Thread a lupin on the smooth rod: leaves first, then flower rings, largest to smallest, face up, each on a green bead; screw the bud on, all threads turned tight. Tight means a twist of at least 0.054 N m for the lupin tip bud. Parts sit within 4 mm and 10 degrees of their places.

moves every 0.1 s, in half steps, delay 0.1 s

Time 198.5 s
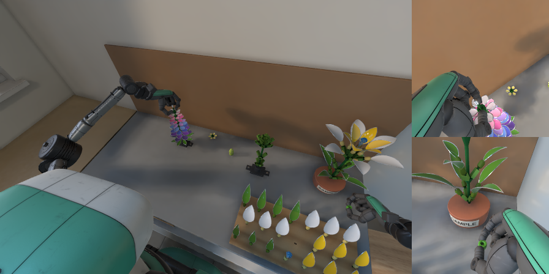C550 R610681306452584526547500588002t518534606i518558608m507544563r490541557l478541552e561621220 L450636403525595482442500418007t519469607i519440608m507455563r490457556l478458551e361620344

R484408477500524500500i502492496r500501499l500501499 L453486528m500502507r500502506l501502505
R449418482500518500500 L437502536500498497500i499499499m500500506r500501504
R422430487500512500500e470488419 L423520542m500500504l500500502e469500487
R403444499498508501500 L417532544m500499503r500500502l500500502
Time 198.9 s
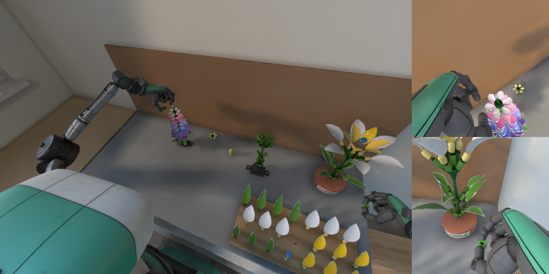C550 R607661301458584534563500578002t518534605i519558608m507545563r490542556l478542551e555615201 L440634409526595483443500418012t518472607i518434608m507457572r490459562l479461556e357619342

R396456513 L417536544r500500502
R395466524t500505499i500496499r500501500 L431534539r500500502
R395468532501496502500 L447526530r500500502l500500502
R413474530t499500503i499499503m500499512r500498510l501497509 L470514517
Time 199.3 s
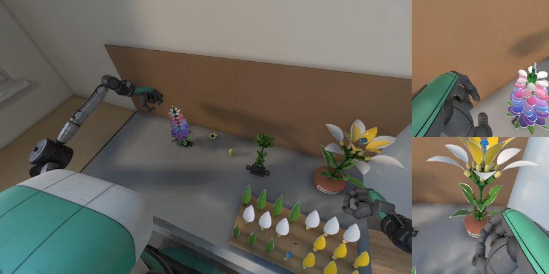C550 R589653303459584535565500576000t518540604i520551605m507545563r490542556l478542551e551614194 L426640417526595482443500418012t518472607i517434607m507456574r490459564l478461558e353621341

R455486514t500502502
Rt500503501 Ll501500501
R502500499t500501499i500498499 L502500499
Rt500502499i501496498m500500498r500500499l500501499
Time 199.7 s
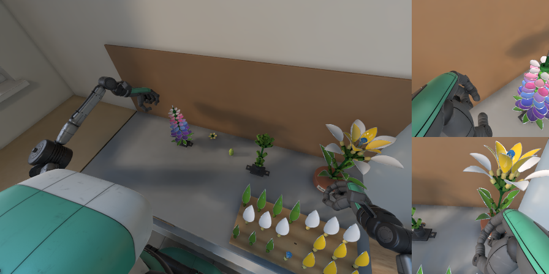C550 R578650307458584535564500577000t517540607i519552609m507544574r490540566l479539559e551614192 L422642419526595482443500418012t518472607i517434607m507456574r490459566l479461560e353621340

R498500501500498500500m500500497r500500497l500500498
Rm500500497l501500497
Rm500500497r500500497l501500497
hold
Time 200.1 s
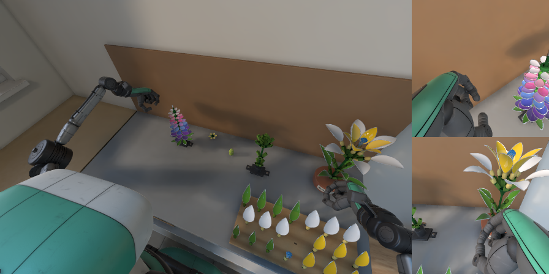C550 R578650307458584534563500578000t517540607i520551608m507544571r490540563l479539556e551614193 L422642419526595482443500418012t518472607i517434607m507456574r490459566l479461560e353621340

R513502494t501501499i500500499
R531508490499502498500t500495500i499507500m500500502r500500502l500500502
R554516481496502495500t500490501i498513500r500501503l500500503
R575522475495502494500t500490500i498513500r500501503
